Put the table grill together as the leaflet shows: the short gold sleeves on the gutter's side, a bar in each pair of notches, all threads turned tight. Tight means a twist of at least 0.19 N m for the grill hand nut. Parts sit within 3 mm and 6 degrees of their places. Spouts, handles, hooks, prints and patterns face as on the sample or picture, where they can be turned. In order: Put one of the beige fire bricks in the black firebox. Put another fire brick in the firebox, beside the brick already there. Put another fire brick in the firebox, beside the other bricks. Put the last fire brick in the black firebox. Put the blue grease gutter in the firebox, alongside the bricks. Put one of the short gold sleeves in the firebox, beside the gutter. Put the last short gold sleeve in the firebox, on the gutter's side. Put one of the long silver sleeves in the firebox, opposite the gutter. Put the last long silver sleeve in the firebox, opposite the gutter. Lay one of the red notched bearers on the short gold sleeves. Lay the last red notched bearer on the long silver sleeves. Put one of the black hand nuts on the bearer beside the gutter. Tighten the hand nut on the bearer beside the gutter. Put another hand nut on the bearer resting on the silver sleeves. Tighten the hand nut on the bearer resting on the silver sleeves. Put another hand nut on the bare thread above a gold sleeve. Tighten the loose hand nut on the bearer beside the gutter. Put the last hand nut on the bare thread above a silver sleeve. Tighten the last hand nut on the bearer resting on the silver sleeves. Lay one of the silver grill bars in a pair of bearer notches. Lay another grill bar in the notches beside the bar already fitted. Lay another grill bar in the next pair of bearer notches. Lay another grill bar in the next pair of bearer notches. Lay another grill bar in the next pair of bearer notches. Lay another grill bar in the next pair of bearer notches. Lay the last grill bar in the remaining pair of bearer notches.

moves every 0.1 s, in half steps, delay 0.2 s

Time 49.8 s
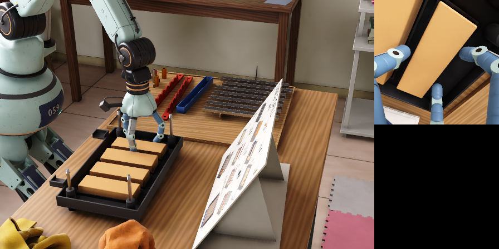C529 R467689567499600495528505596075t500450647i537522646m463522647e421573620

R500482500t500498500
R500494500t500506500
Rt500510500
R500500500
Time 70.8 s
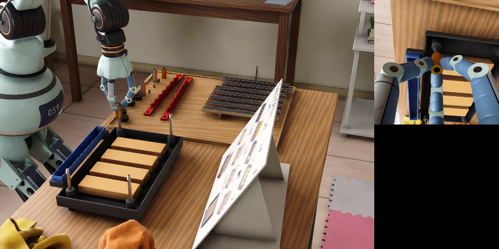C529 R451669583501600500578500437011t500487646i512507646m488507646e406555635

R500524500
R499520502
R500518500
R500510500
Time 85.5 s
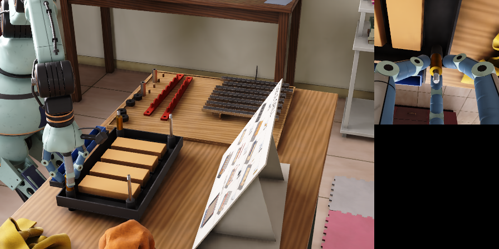C529 R429680510500600501437501423023t500480646i517510647m483510646e403593589

hold
R500484500
R500466503
R503446513
R507438529500502500500
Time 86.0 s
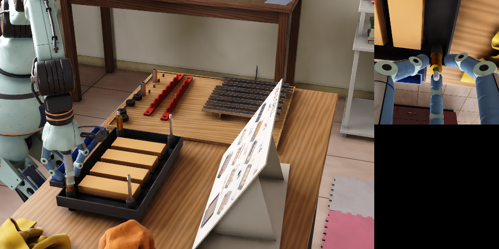C529 R429678510500600501437501423025t500479646i518510647m482510646e402593589

R512454561500504500500
R518478589500508500500
R524492604500510500500
R525498605500508500500
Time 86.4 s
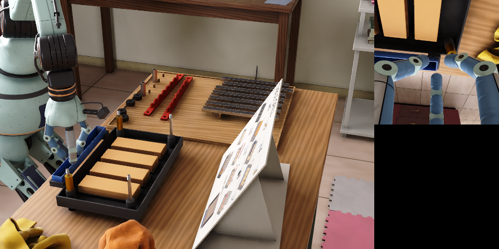C529 R431667520500600500435501424025t500479646i518510647m482510646e403582596

R524500604502508501500
R521500604502508501500
R522500606502508501500
R522498606501510498500
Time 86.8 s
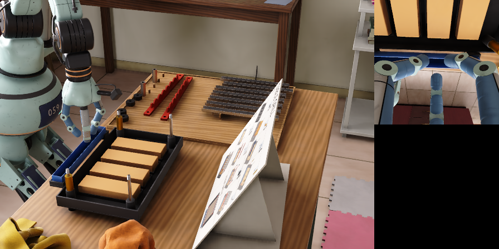C529 R436667543500600500430500429025t500479646i518510647m482510646e404567611

R524500604501510498500
R522500603502508501500
R524500604502508501500
R523500601501508498500
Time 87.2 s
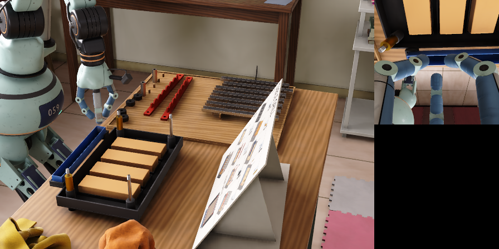C529 R441667566500600500425500434025t500479646i518510647m482510646e404557626

R524504604501510498500
R522506603502510501500
R524508604502508501500
R524508604501508498500
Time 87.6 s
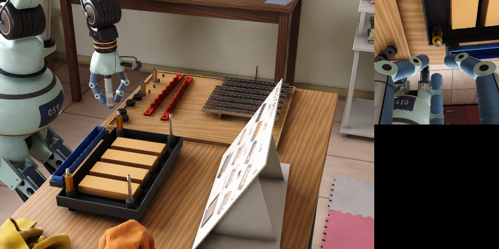C529 R446668588500600500421500439025t500479646i518510647m482510646e402552638

R522508603501508498500
R522508606503508500500
R522508606502510501500
R524508604500510500500
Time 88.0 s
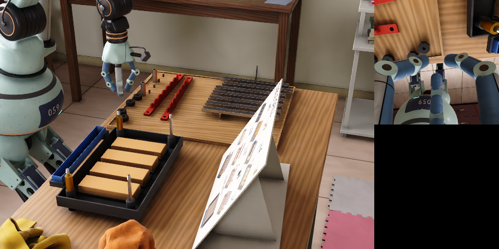C529 R451669611500600499417500444025t500479646i518510647m482510646e399548648

R524508604501508498500
R524508604503508500500
R524508604503510500500
R524510604501510498500
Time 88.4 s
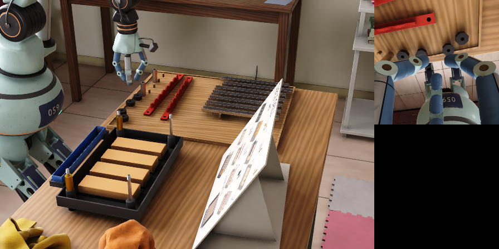C529 R455671631500600499414500449025t500479646i518510647m482510646e398547654

R520512599501508498500
R519516590503506500500
R515524561503504500500
R509530533502504501500
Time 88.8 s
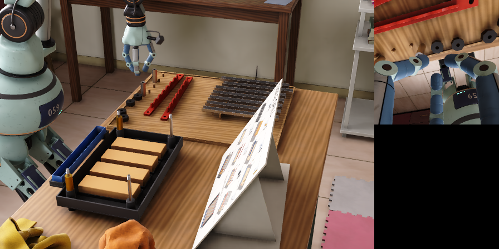C529 R460673656500600499411500455025t500479646i518510647m482510646e400547658

R504520511
hold
R498500499501500498500
hold
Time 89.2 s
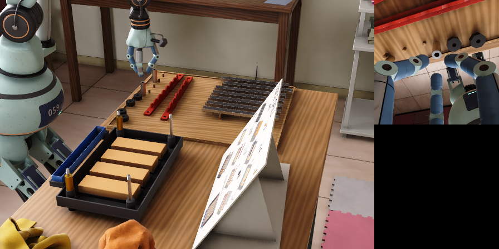C529 R462678662499600499410499457025t500479646i518510647m482510646e406549660

hold
R500516500i499499500
R500534500t500504499i494497498m505497498
R500540500t500500501i499500500m500501500
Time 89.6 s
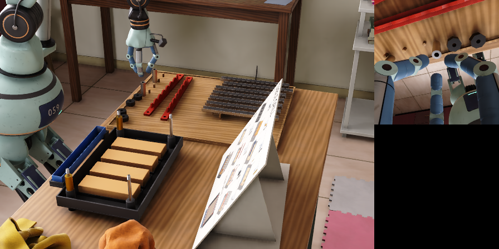C529 R462678662500600500410500457025t500479646i518510647m482510646e406549659

R500538500t500504498i494497497m506497498
R500532500t500500501i501501500m499501501
R500524500i502501501
R500514500
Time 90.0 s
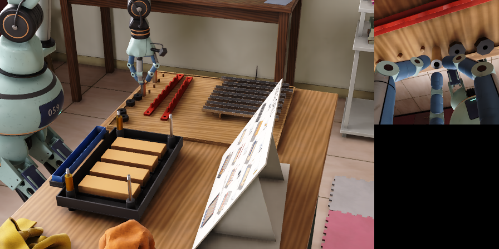C529 R462687662500600500410500457017t500482646i514508645m486508645e412552659

Rt500499500
hold
hold
Rt500505500i496497500m504498500
hold
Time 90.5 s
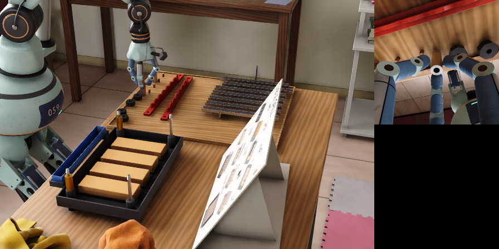C529 R462689662500600500410500457022t500481647i516510646m484510646e415554659

Rt500505500i496497500m504497500
Rt500506500i495498500m504497500
Rt500503499i497498499m502498499
Rt500507496i491495495m508495495
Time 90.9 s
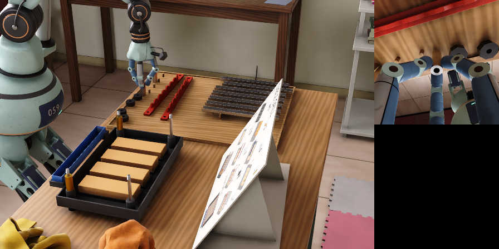C529 R462689662500600500410500457014t500485647i513508647m487508647e415554659

Rt500511493i485491490m515491490
Rt500513493i484491490m516491490
R500496500
R500484500
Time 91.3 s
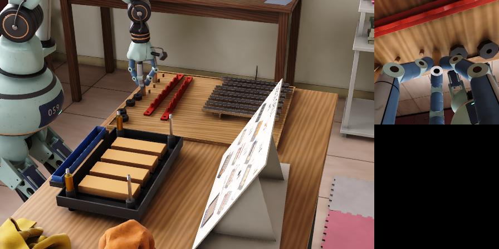C529 R462689662500600500410500457011t500487646i512506646m488507646e415554659

R501468498
R504448488
R508436471
R517444441500502500500
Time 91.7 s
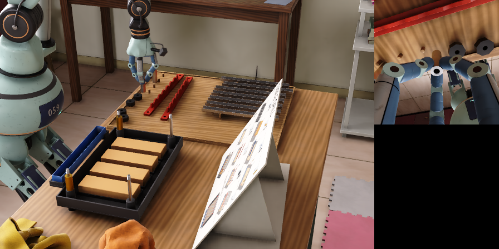C529 R462686662500600500410500457011t500487646i512506646m488507646e412552659

R524458416
R527468403499502502500
R528470402499502502500
R529470400
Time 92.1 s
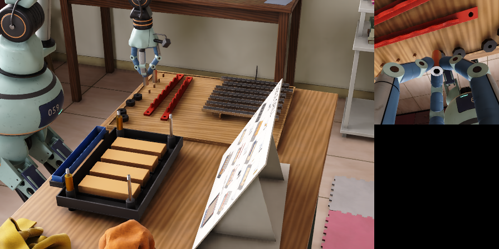C529 R466673648500600500409500458011t500487646i512506646m488507646e405549657

R528470399498504499500
R527470401
R528470402
R527472403499502502500
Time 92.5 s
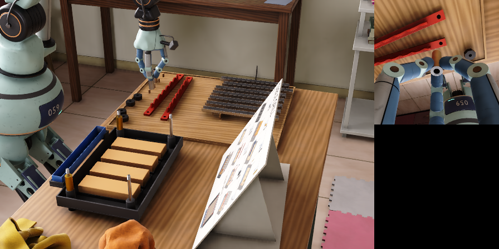C529 R472666626500600500408500460011t500487646i512506646m488507646e407551651

R528470402499504502500
R529470400
R527472403498502499500
R528470402498504499500i484493491m516491490
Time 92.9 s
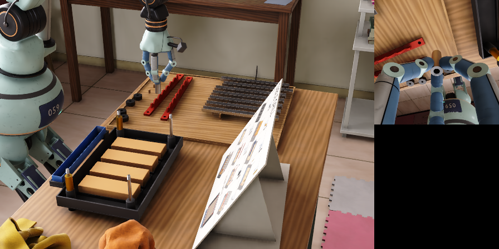C529 R478660607500600500408500462011t500487646i512506646m488507646e412555643

R528470402
R527474406
R524482414498502499500
R518500437
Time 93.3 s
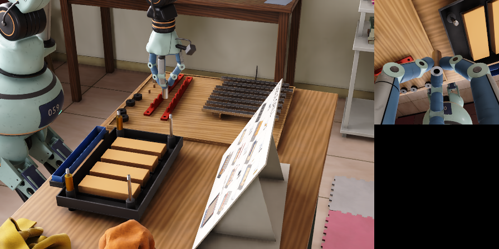C529 R485653583500600500407500464011t500487646i511506646m488507646e418562634

R511518465
R504516488
hold
hold
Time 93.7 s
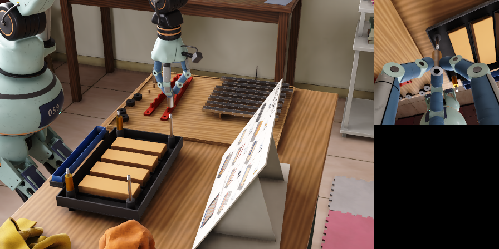C529 R488654572500600500407500464011t500487646i511506646m488507646e423570625

hold
R500512500499500502500
R500524500
R500526500
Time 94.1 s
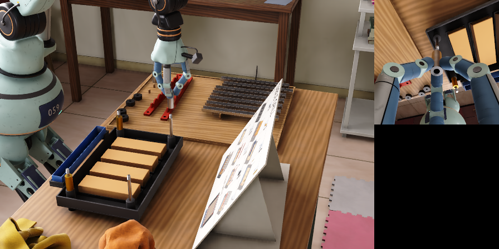C529 R488654572500600500407500464011t500487646i511506646m488507646e423570625

R498522499
R498518499
R500514500
R500508500
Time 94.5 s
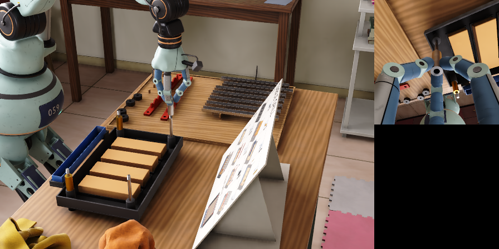C529 R488659572500600499407499464011t500487646i511506646m488507646e424572625

hold
R500500500
hold
R500502500502500501500
R500512500
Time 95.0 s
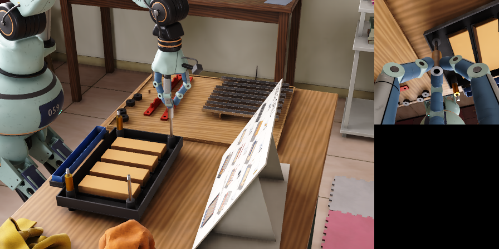C529 R488661572500600499407499464011t500487646i511506646m488507646e424572624

R500524500
R499534502
R499540502
R500540500
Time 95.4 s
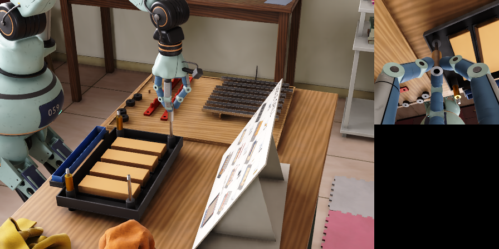C529 R488665572499600500407499464011t500487646i511506646m488507646e425573624

R500536500
R500530500t499511494i484494491
R500522500
R500516500
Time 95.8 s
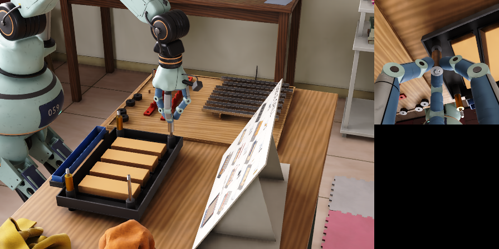C529 R488673572499600500407499464011t500487646i512506646m488507646e427576622

R500514500
hold
R500504500
hold
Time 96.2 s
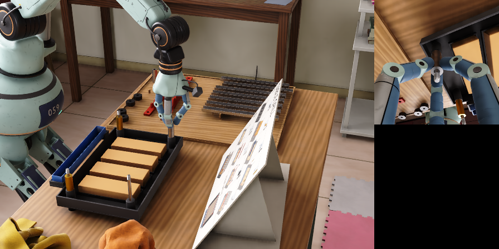C529 R488677572499600500407499464010t500487646i511507646m488507646e428577622

hold
Rt499508496i488495494m513493493
Rt500503499i496498498m505498498
Rt500499500i501501500m499500500
Rt500497500i503502500m497501500
Rt500495500i504502500m496502500
Rt500494500i505503500m495503500
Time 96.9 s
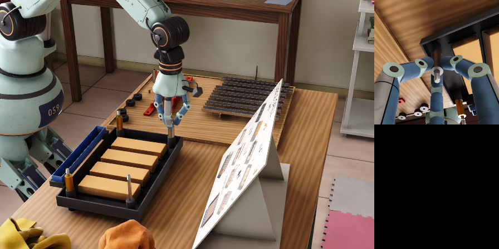C529 R488677572499600500407499464013t500486646i512507646m487508646e428577622

Rm497502500
Ri502501500
hold
hold
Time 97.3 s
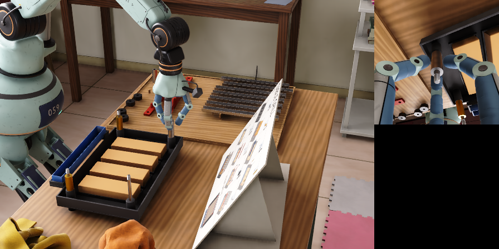C529 R488677572499600500407499464023t500481646i517510646m483510646e428578622

R500486500
R500470500
R500452500
R500442500
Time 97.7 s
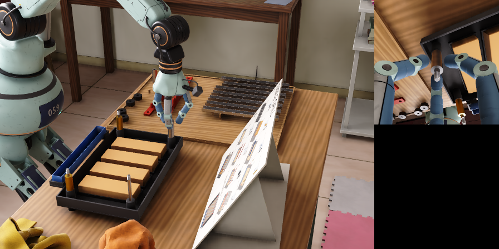C529 R488675572499600500407499464025t500479646i518510646m482510646e428577622

R500448500
R500462500
R500480500
hold
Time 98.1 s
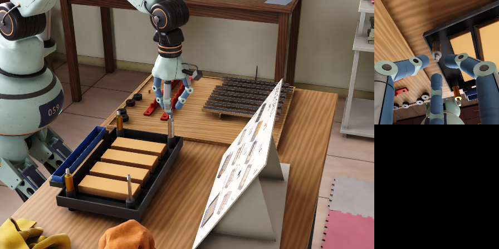C529 R488664572499600500407499464025t500479646i518510646m482510646e425573624

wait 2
B500498500
B500494500
B500487500
B501480499
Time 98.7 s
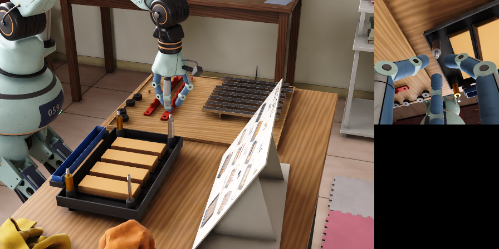C529 R488663572499600500407499464025t500479646i518510646m482510646e425573624

B502474499
B502470499
B501467500
B501466500
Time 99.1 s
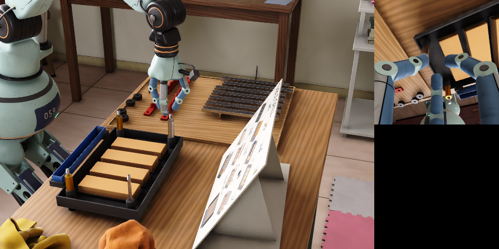C529 R486663566499600500406499465025t500479646i518510646m482510646e422573616

B502466499
B502468499
B502472499
B501477500
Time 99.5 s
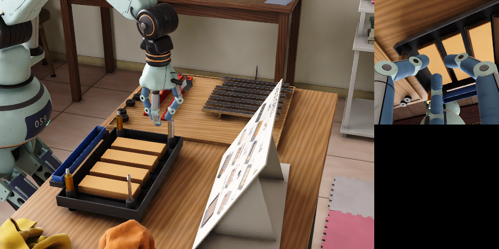C529 R481663552499600500406499465025t500479646i518510646m482510646e418573602

B501482500
B500489500
B500496500
hold
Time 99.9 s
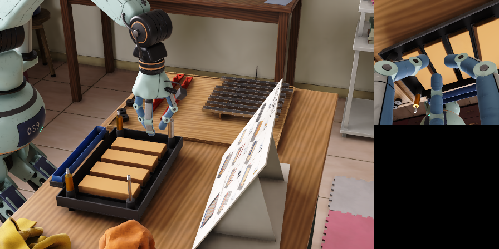C529 R478663539499600500406499465025t500479646i518510646m482510646e415573592

hold
hold
hold
hold
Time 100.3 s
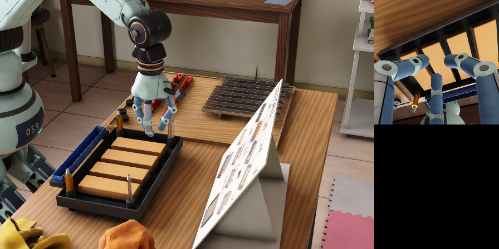C529 R478663539499600500406499465025t500479646i518510646m482510646e415573591

hold
R499502517500498500500t500502499i498498499m502499499
R498502540500496500500t500506498i492495497m508496497
R497502570500492500500t500502499i497498499m503498499
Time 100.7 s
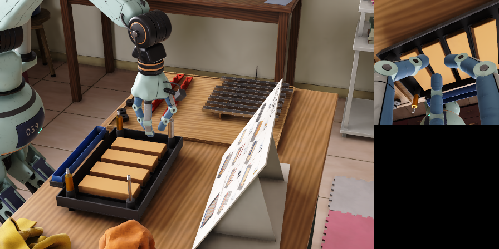C529 R477663539499600500406499465025t500480646i518510646m482510646e415573591

R497506593500488500500t500505498i493496497m507496497
R494508606500488500500t500499501i500500501m499500501
R495506611500488500500t500503499i496498498m504498498
R496506613500488500500t500496502i505503503m495503503
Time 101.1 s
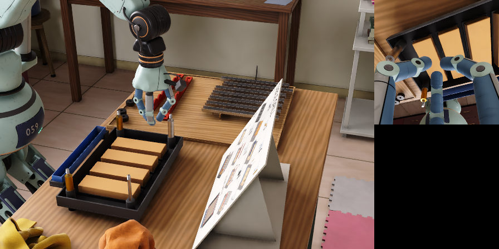C529 R477664552499600500409499460014t500484645i512507644m487508644e412567598

R496508610503486500500
R495508611503486500500
R495506611502488501500
R496506610502488501500i501501500
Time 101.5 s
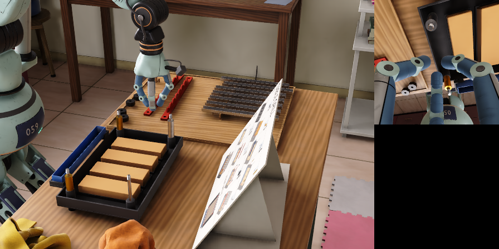C529 R475666580500600500414500450020t500481646i515509646m485509646e409559610

R496508610501488498500
R495508611501486498500
R496508613502486501500
R495508611502488501500
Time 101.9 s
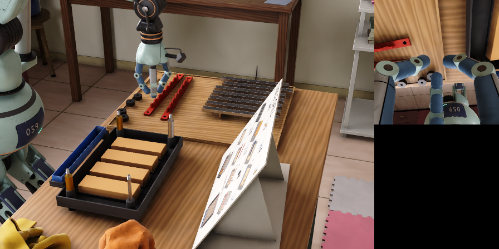C529 R474667604500600499419500442022t500481646i516509647m484510647e405555618

R496508613503488500500
R495508611501486498500
R496508610501486498500
R495508611502488501500
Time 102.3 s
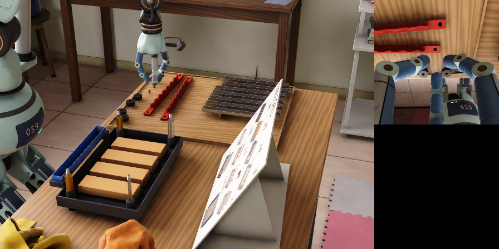C529 R473669628500600499425500434022t500481646i516510647m484510647e405554626

R496508613502488501500
R496508610503488500500
R495508611503486500500
R496508610501486498500
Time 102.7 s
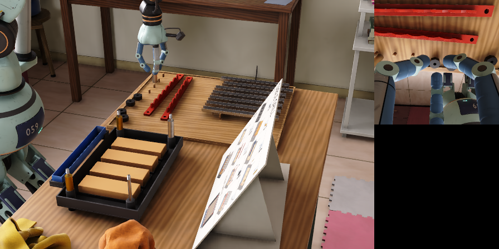C529 R472671653500600499432499427022t500481646i516510647m484510647e406554634

R496508610501488498500
R494510609502488501500
R496514597502488501500
R499524568
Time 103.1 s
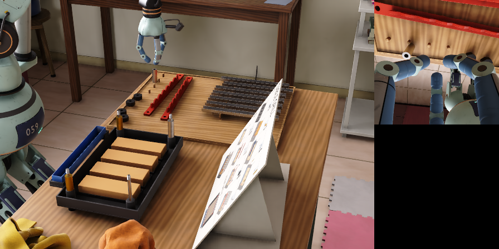C529 R471672676500600499439500421022t500481646i516510647m484510647e409557643

R499530536501496498500
R500520513
hold
hold
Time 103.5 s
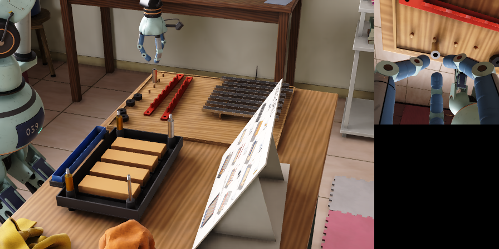C529 R470678689500600499443500418022t500481646i516510647m484510647e413561651

hold
R498518499
R497534500
R497540500
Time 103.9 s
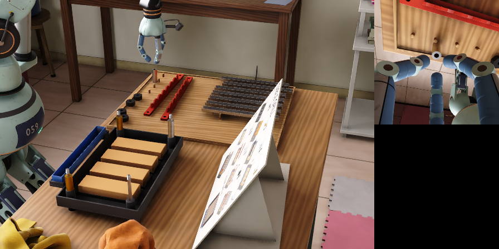C529 R470678689501600500443500418022t500481646i516510647m484510647e414562651

R498538499
R498532499
R500524500
R500514500
